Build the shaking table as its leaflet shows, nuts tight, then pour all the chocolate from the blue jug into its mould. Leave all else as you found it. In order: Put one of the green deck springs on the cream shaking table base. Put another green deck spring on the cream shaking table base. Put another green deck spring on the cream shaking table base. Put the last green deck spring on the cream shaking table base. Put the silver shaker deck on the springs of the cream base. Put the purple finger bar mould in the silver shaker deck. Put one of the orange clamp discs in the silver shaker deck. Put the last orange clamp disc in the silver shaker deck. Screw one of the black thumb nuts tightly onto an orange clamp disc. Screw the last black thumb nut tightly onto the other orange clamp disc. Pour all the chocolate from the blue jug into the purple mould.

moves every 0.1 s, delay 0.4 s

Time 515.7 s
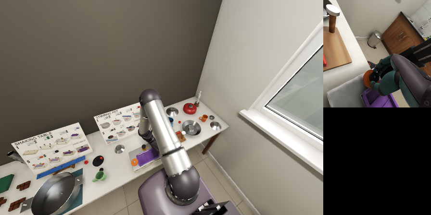C545 R495720347502600501582499443021t516527624i523565626m507563625r490543556l478542551e487584345

R500500501500572501500e613539479
R501499502501572501500t500513497i499491497m499495498e602533467
R501499501501571501500e587523460
R501500501500571500500e575517456
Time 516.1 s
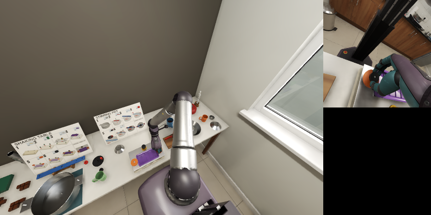C545 R494720347502600499512499401021t516527624i523564626m507562625r490543556l478542551e528596356

R500499501500571500500
R501500501501571500500e540489466
R501500500501570500500
R500499498501568501500
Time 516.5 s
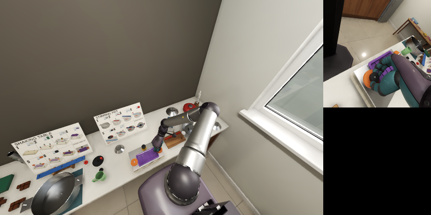C545 R494720347501600499433500426021t515527624i523564625m506563625r490543556l478542551e564607347

R500499498501564502500
R501499499501553501500
R502499499501541499500e465486520
R502500499501531499500e465491520
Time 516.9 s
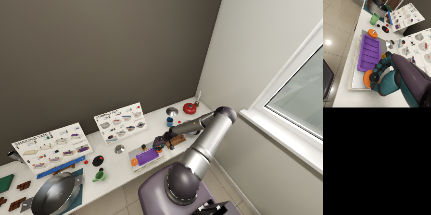C545 R494721348500600498400500502021t515527624i523564625m506562625r490543556l478542551e578605336

R501500498500527499500e462493520
R501500498500526499500e448491523
R501500498500521499500e442488522
R501499499501512499500
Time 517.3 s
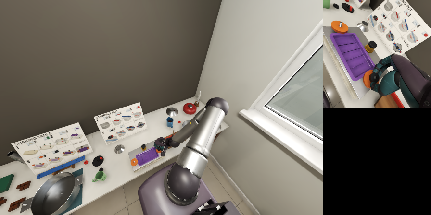C545 R495720348498600499420499559022t514526624i523563625m506562625r490543556l478542551e567595342

Re476494507
Rt503514497i499492498
hold
hold
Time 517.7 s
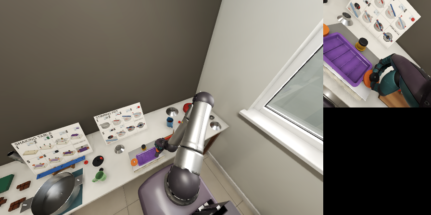C545 R495720348499600500441499580021t514527624i523564625m506562625r490543556l478542551e548591350

R500500499500498500500t501507498i499496498m500497499
R500500499500493500500t499500500i500499500m500499500
R499499499500476501500t499498500i500502500m500502500
R498499498500458501500t499496500i500504500m500504500
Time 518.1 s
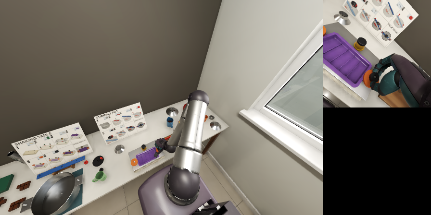C545 R495720348499600500441499581021t516527624i524564625m506562625r490543556l478542551e546591351

R499500498500450501500t500494500i500508500m500510500r500499502l500499501e561507474
R502500497500452500500t500494500m500510500r500500504l501497503
R504501499500457499500t500496500i500504500m500506500r500499505l500499504e594552454
R505500501501459499500t500501500r500497505l500499503e586568451
